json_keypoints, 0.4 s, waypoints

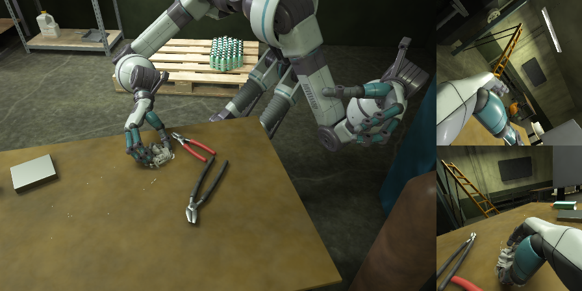R 656 225 25, -6 71 -70, 96 23 15, 61, tips 22 17 154, 30 98 155, 5 99 155. L 402 639 282, 88 -47 -1, -47 -88 3, 119, tips 21 13 152, 30 -130 154, 6 -130 154. Camera 951 915 675, -46 -60 -66, -78 62 -2
{"right": {"points": [663.4, 139.3, 109.2, 616.9, 215.4, 19.2, 695.2, 233.9, 31.1], "thumb": [22.3, 16.8, 153.7], "index": [30.1, 97.8, 154.6], "middle": [5.4, 99.3, 155.0]}, "left": {"points": [295.5, 695.4, 283.1, 369.2, 577.9, 284.1, 434.0, 700.8, 280.1], "thumb": [21.3, 13.5, 151.9], "index": [29.9, -129.6, 153.6], "middle": [5.8, -130.1, 154.5]}}

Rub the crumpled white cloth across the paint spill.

{"right": {"points": [704.3, 214.2, 108.5, 665.3, 291.6, 19.2, 729.1, 306.6, 29.0], "thumb": [21.4, 20.6, 153.4], "index": [29.9, 97.8, 154.5], "middle": [5.5, 96.8, 154.7]}, "left": {"points": [295.6, 695.8, 283.1, 369.2, 578.3, 284.1, 434.1, 701.1, 280.1]}}
